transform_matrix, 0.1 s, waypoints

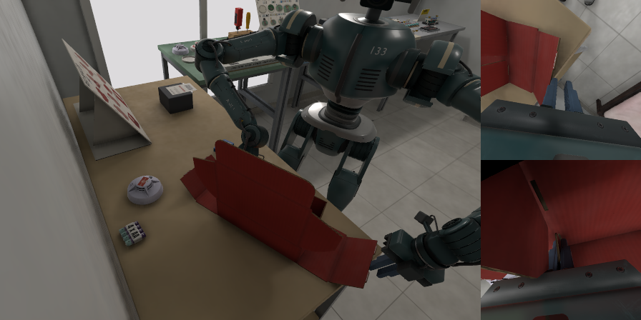R 547 -125 22, 53 -2 -85, 5 100 0, 2. L 508 286 42, 0 -35 -94, -1 94 -35, 15. Base. Camera 964 146 620, -65 -38 -66, -56 83 8
right matrix: -0.844 0.050 0.533 0.547 0.043 0.999 -0.025 -0.125 -0.534 0.002 -0.845 0.022; gripper: 0.002
left matrix: -1.000 -0.011 0.001 0.508 -0.011 0.936 -0.353 0.286 0.003 -0.353 -0.936 0.042; gripper: 0.015
base: 0.000 0.000 0.000

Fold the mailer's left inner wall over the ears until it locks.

right matrix: -0.842 0.053 0.537 0.548 0.048 0.999 -0.022 -0.127 -0.538 0.007 -0.843 0.018; gripper: 0.000
left matrix: -1.000 -0.020 0.007 0.514 -0.021 0.937 -0.348 0.242 0.001 -0.348 -0.938 0.032
